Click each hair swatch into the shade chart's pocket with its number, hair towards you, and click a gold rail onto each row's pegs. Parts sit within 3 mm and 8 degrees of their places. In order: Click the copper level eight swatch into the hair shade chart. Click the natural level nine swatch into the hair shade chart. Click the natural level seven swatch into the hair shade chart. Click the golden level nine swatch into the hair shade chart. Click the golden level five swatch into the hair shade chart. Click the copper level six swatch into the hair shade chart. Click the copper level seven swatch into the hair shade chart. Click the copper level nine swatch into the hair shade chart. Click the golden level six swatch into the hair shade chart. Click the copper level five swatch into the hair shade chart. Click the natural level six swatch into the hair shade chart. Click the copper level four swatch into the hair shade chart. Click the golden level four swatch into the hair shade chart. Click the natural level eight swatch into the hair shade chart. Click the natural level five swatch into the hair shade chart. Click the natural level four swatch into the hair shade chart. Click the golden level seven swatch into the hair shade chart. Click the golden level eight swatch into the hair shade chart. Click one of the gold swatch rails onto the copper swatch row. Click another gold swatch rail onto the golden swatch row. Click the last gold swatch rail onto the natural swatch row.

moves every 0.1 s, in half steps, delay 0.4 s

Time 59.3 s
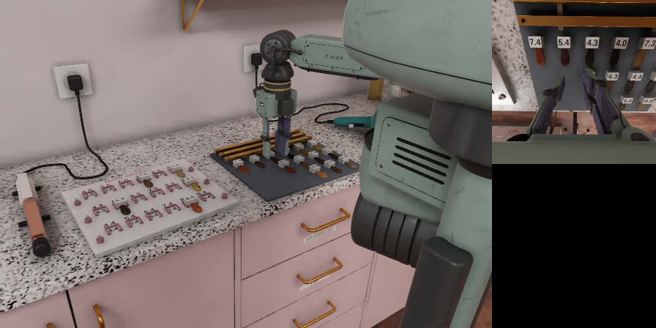C527 R521604478500600500585500553032e598548431

R500500500
hold
R500502500
R500510500
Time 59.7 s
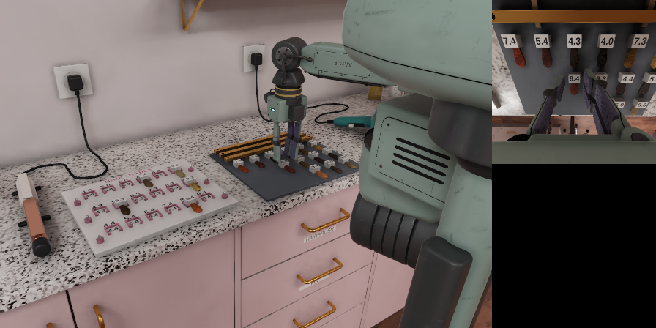C527 R526608480500600500585501552032e601551430

R500520500500500498500
R500520500
R498512500
R498504500
R500502500
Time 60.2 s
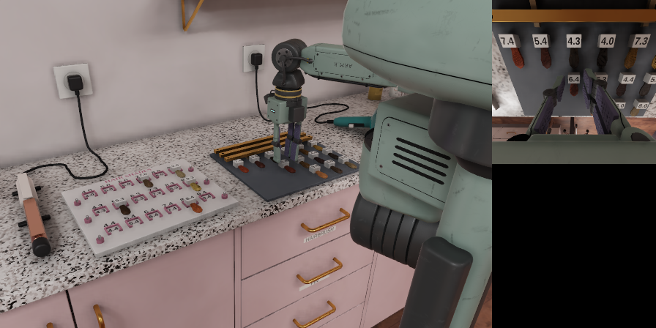C527 R526609480500600500585500552032e601551430

R500500500500500500480
hold
hold
hold
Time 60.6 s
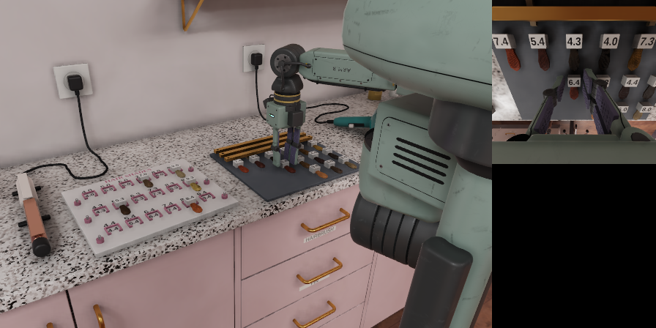C527 R526612480501600500585499552032e601552430

hold
hold
hold
hold
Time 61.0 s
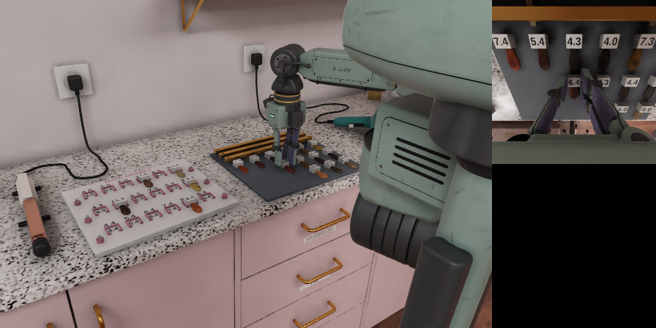C527 R526611480501600500585499552022e601552430

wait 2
R500484500
R498468498
R483456484
R464458470500498500500
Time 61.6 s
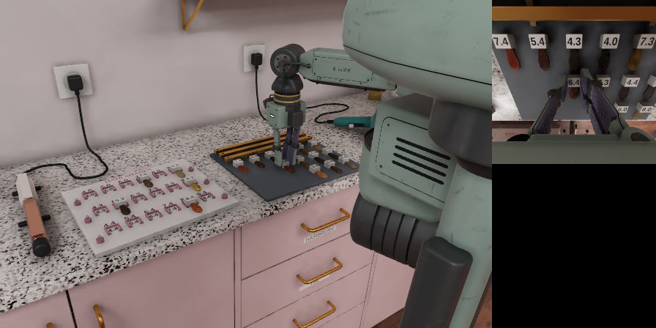C527 R526611480501600500585499552021e601552430

R439468452
R425484441500498500500
R418494433500498500500
R415498430e454494523
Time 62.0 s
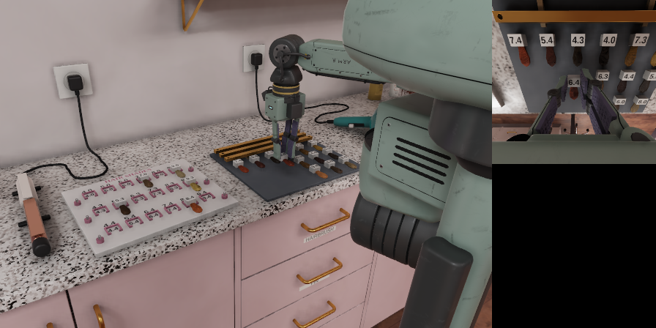C527 R525606479500600500585500552021e600549430

R416500433
R416500433498498502500
R418500433
R415500430500498500500
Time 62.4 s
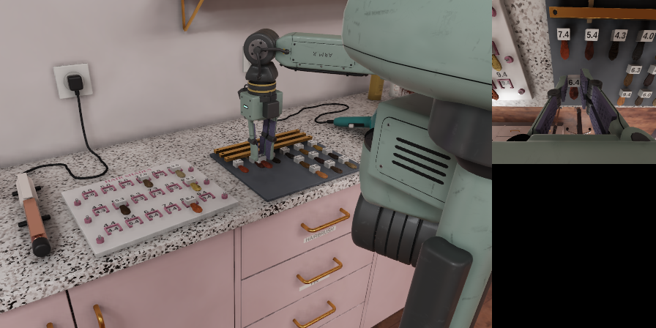C527 R508602466501600501584499554021e593545432

R417500431500498500500e427506523
R418500433e425524526
R416502433500498502500e418516521
R416500435500498500500e413500512
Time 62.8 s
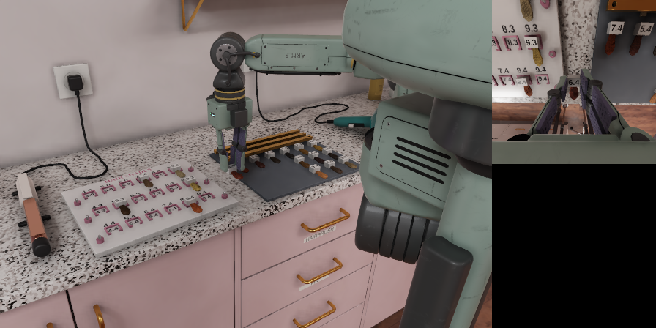C527 R490601451500600500584499555021e581543437

R415500430500498500500
R416502433
R432510444500498502500
R444514455500498502500
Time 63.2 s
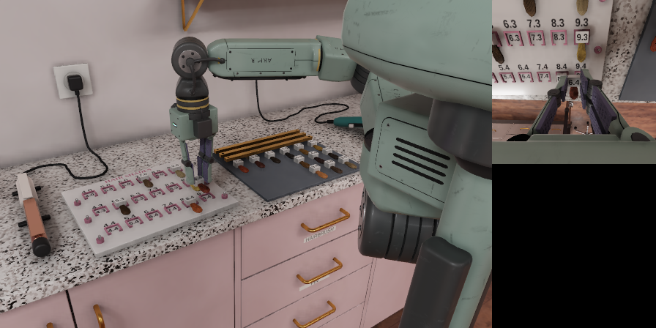C527 R475602439501600500583499556021e565545442

R465520472
R485522486
R497514495
R500504500
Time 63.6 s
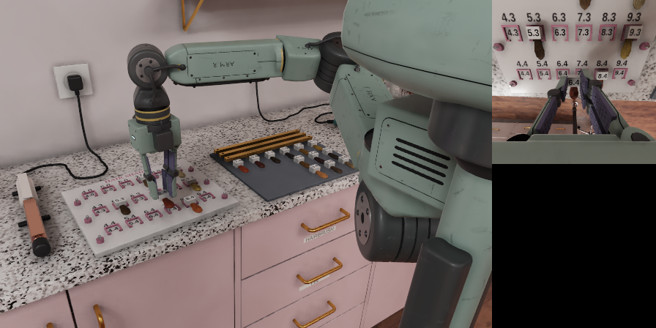C527 R457603424501600500582499557021e546544442

hold
hold
R500510500
R502520500
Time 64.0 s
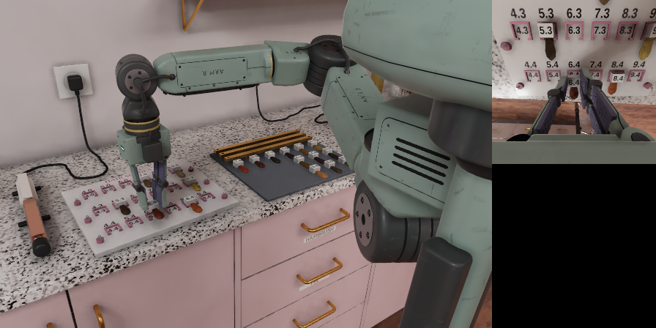C527 R454606422500600500582500557021e541545442

R502524500
R502520500
R500520500
R500524500
R500526500
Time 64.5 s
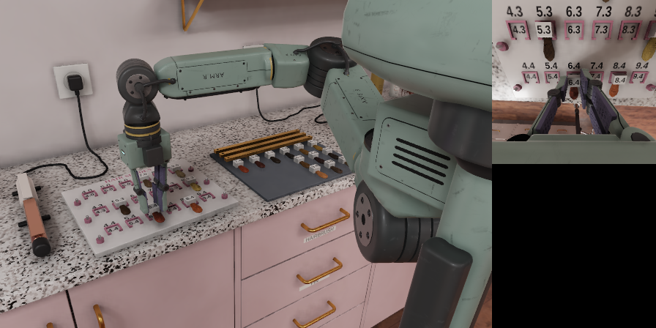C527 R454609422500600500582499557021e541546442

R500522500
R500512500
R500502500500500500508
R500500500
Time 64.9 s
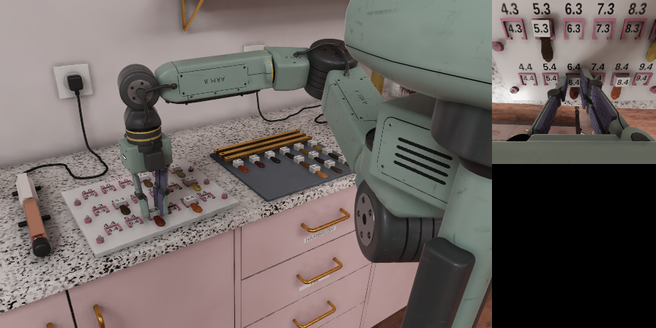C527 R454611422500600501582500557021e541547443

hold
R500496500
R500494500500500500510
R500494500500500500506
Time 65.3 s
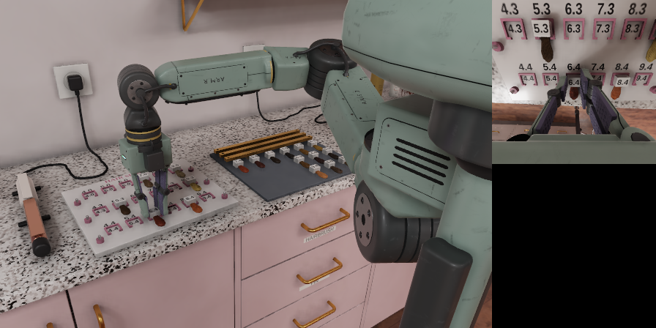C527 R454611422500600501582500557022e541547443

hold
hold
hold
hold
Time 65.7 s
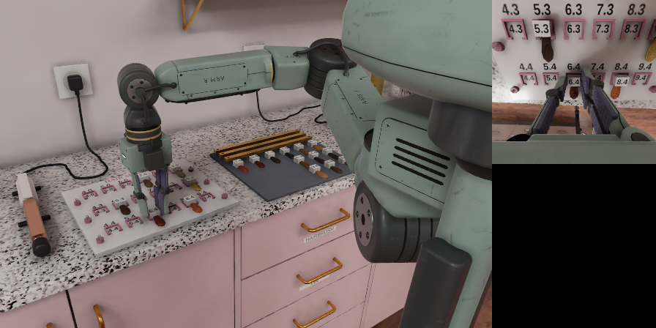C527 R454610422500600501582500557028e541546442

R500484502
R503468507500500500504
R519464525
R536474549
R551484568498502500500
R558494580
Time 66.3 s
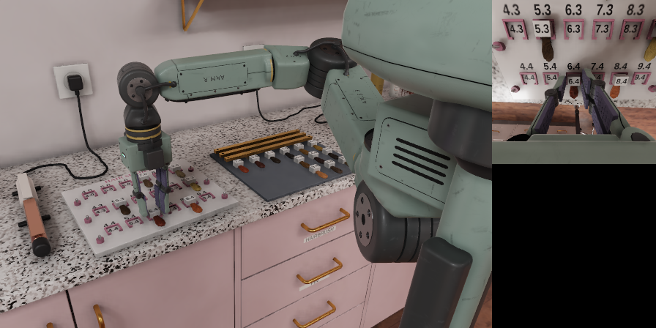C527 R454609422500600500582500557028e541546442

R563498585500502500500
R564500590
R562500589
R563502587500502500500
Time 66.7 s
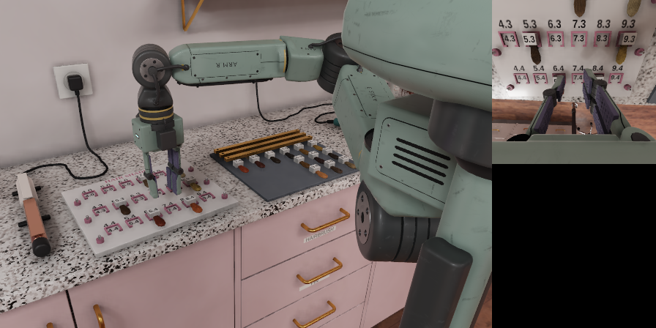C527 R459603429500600500582500557032e550544442

R563500585e550516497
R563500587e542516497
R564502590502502498500e538514496
R563506585
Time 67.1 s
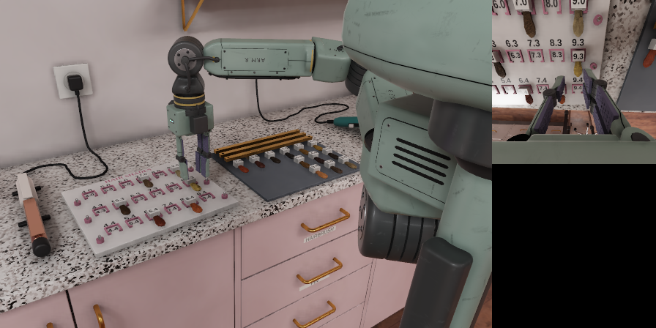C527 R474603449500600500583500556032e564546442

R554512571500502500500
R542518558500502500500
R525522536
R513522517502502498500
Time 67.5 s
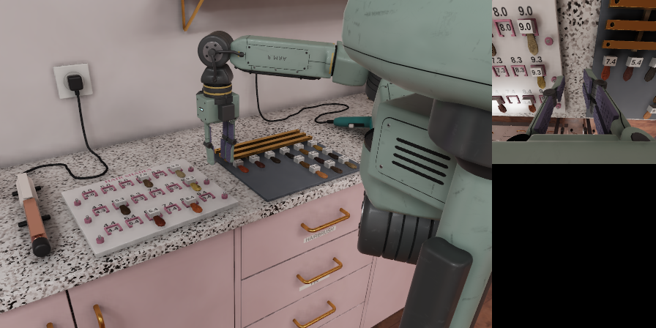C527 R485602465500600500583501555032e573549442

R501514504
R500506500
hold
hold
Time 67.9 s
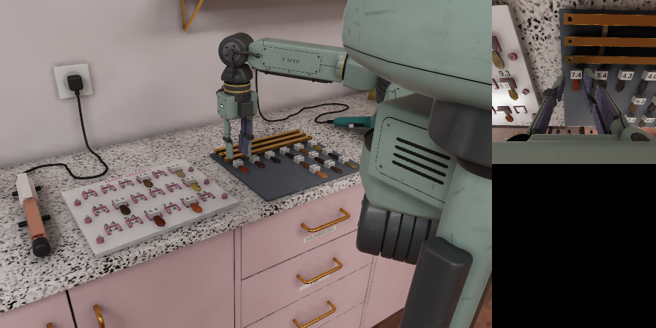C527 R496606480500600500584500554032e578553441

R500510500
R500520500500502502500
R500520500
R500514500
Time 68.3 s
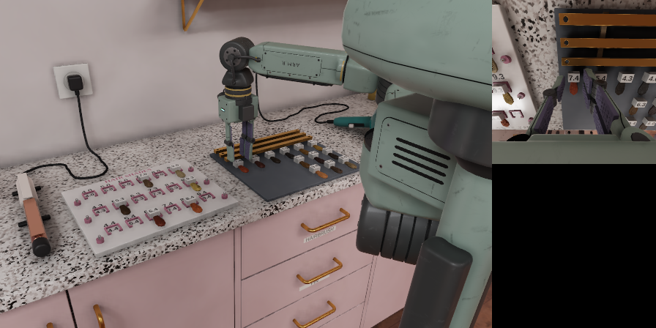C527 R497608480500600500585500553032e578553441

hold
hold
hold
R500500498500500500480
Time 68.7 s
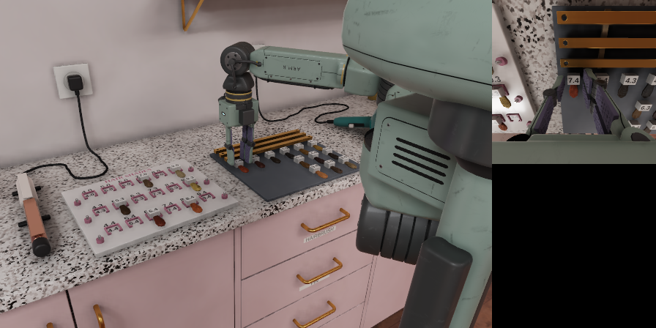C527 R497611480500600500585500552032e578555441

hold
R500500500
hold
hold
hold
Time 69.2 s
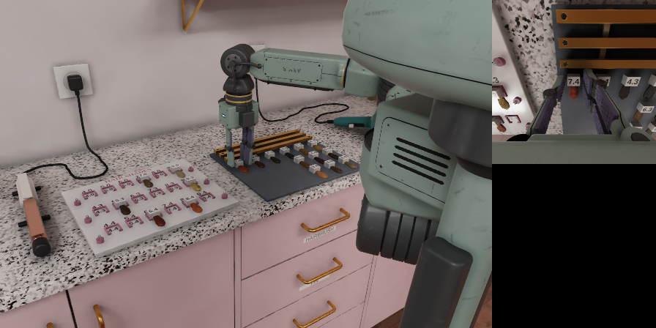C527 R497612480500600500585500552032e579555442

hold
hold
hold
hold
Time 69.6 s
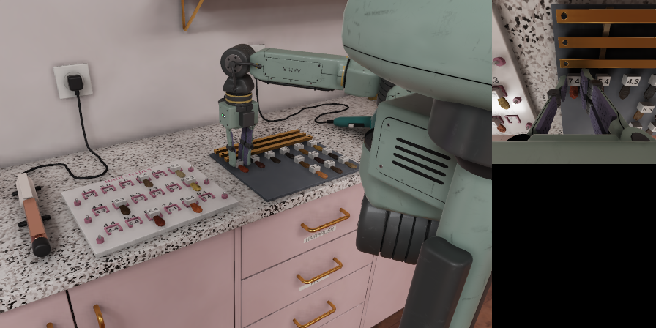C527 R497612480500600500585500552022e579555442

R500482500
R497464497
R484454478
R471460455500498500500
R456470431
R445484414498498498500
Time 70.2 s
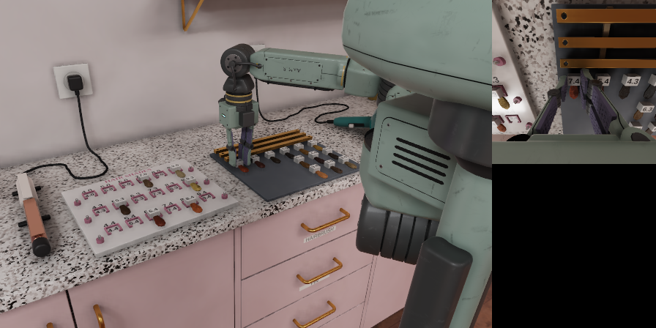C527 R497611480500600500585500552021e578555441

R439494405498496500500
R437498402
R439500405
R437500404500498500500
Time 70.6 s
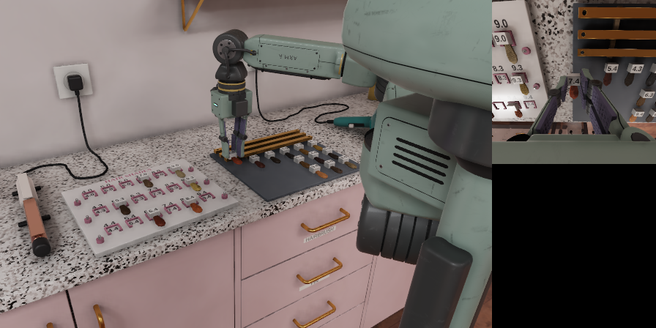C527 R491602472499600501585500553021e576550441

R439502405500496500500
R441504405
R450508421498498500500
R458514438498498500500
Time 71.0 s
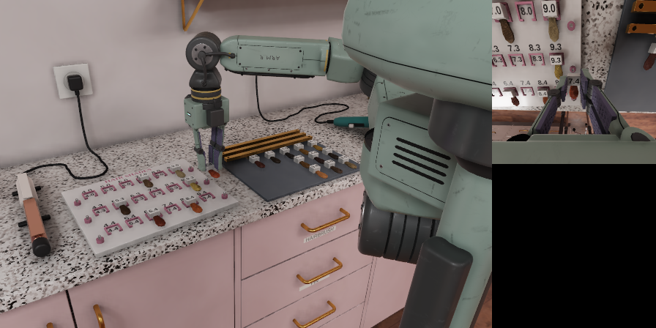C527 R480601454500600500584500555021e568546442

R474520461
R488522481500498502500e487516505
R497516495
R500506498
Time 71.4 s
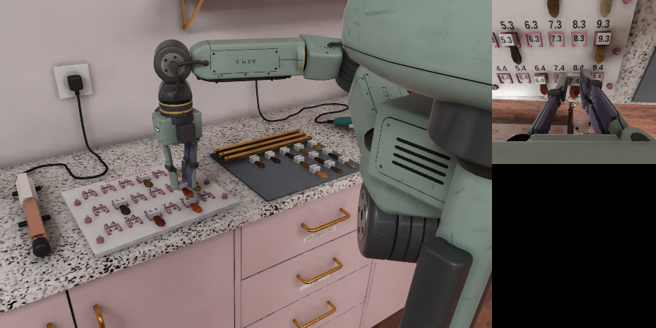C527 R466602433500600500583500556021e556543442

hold
hold
R502510500
R502520498
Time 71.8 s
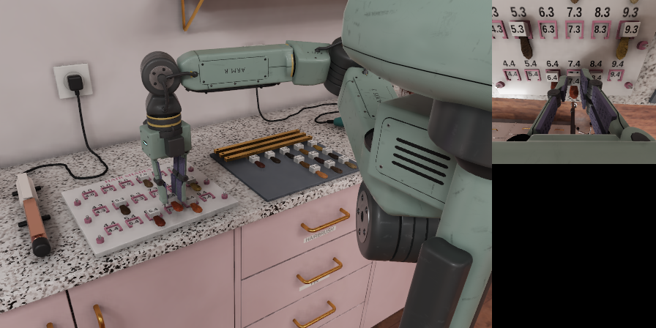C527 R462606427500600500582500557021e551546443

R502524498500500498500
R500520500
R500520500
R500522500
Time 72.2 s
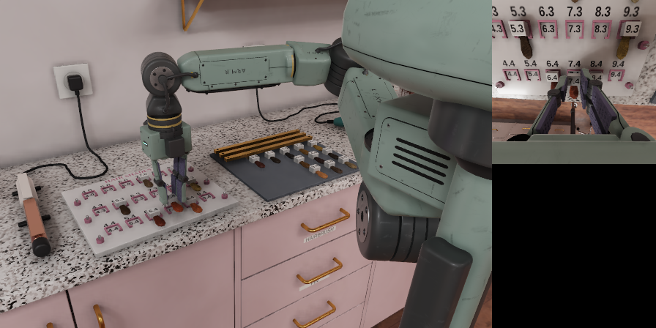C527 R463607427500600500582500557021e552546443

R500524500
hold
R500512500
R500502500498500500508
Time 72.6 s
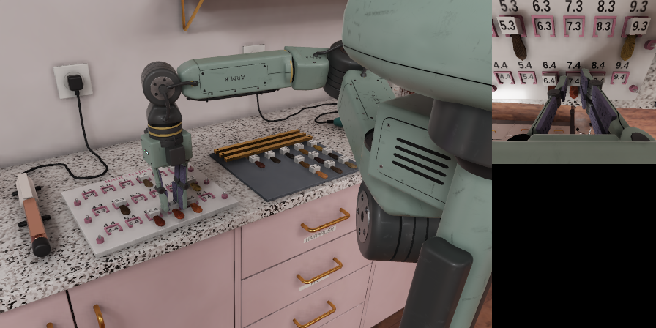C527 R463611427500600500582500557021e551547443

R500500500
hold
R500496500
R500494500500500500510
R500494500500500500506
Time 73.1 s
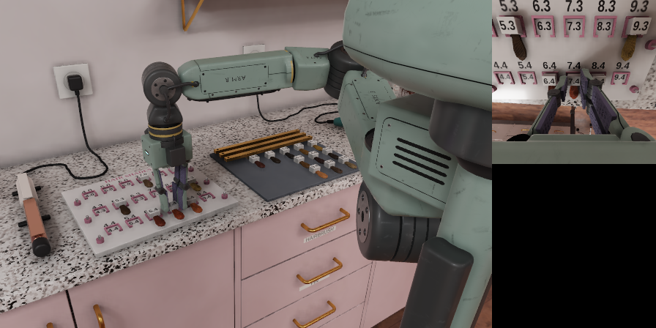C527 R463611427500600500582500557022e552547443

hold
R500500500
hold
hold
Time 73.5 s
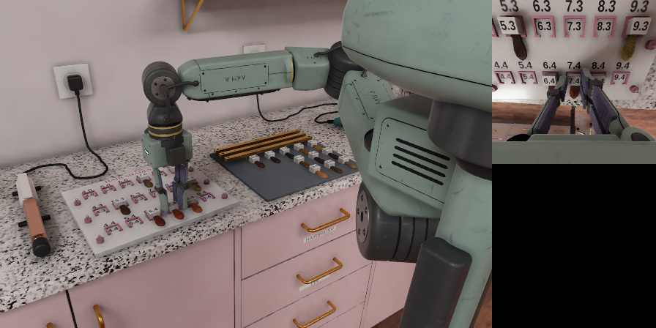C527 R463610427500600500582500557025e552547443

R502484500
R505468503500500500504
R525464516
R551474530
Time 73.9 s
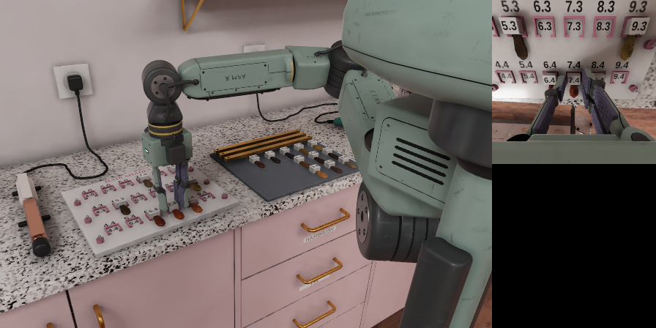C527 R463610427500600500582500557028e552547443

R573484541500502500500
R587492550
R591498553
R593500553500502498500
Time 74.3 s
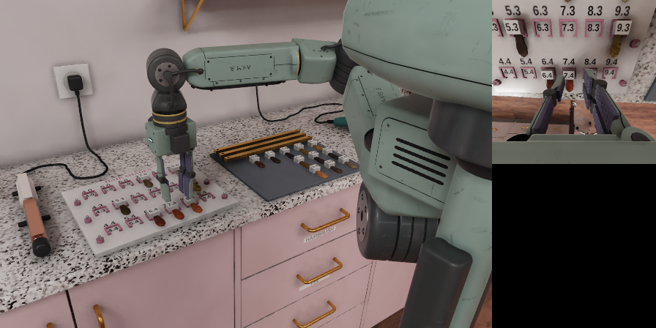C527 R466604429500600500582500557032e554545443

R593500553e584518480
R591500553
R593500553500502500500
R595500553
